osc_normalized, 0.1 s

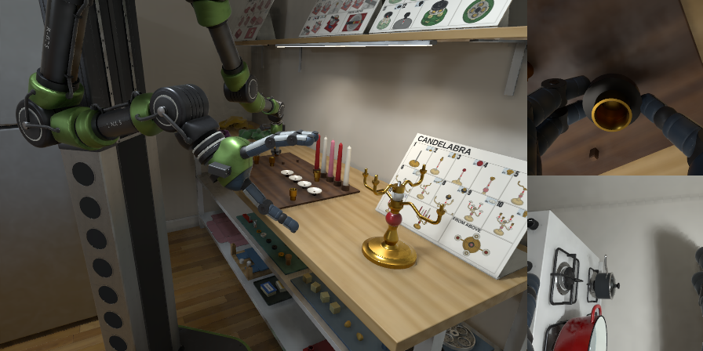R 436 -284 343, 97 -18 -14, 14 -2 99, 126, tips 0 -75 146, 12 74 147, -12 74 147. L 164 814 60, 0 0 -100, -5 100 0, 39, tips 0 28 145, 12 -29 147, -12 -29 146. Base. Camera 504 -754 535, -23 90 -36, 97 25 0

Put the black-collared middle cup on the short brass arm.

[0.000, 0.000, 0.000, 0.000, 0.000, 0.000, -1.00, 0.000, 0.000, 0.000, 0.000, 0.000, 0.000, 0.000, 0.000, 0.000, 0.019, -0.027, 0.011, 0.000, 0.000, 0.000, 0.61, 0.000, 0.000, 0.000, 0.000, 0.000, 0.000, 0.000, 0.000, 0.000, 0.000, 0.000, 0.000]
